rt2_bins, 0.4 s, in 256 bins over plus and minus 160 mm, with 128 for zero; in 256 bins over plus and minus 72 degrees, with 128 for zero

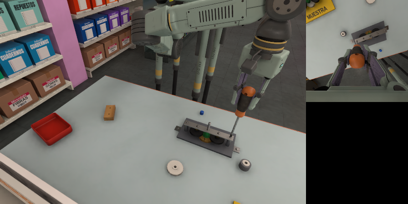R 533 426 212, 1 0 -100, -23 -97 0, 30. Base. Camera 1002 440 520, -64 -45 -63, -57 82 0

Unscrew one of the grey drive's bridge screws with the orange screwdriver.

0 128 129 128 128 128 214 255 128 128 128
